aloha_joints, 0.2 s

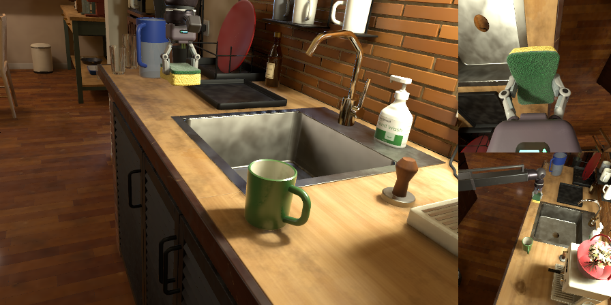R joints -76 302 313 -4 -93 120, 320 1052 151, 5 -6 -100, -70 -72 1, 51. Torso joints 745. Camera 696 305 318, -29 87 -39, 94 35 8
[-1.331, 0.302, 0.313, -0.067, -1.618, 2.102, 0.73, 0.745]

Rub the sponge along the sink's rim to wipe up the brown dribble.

done
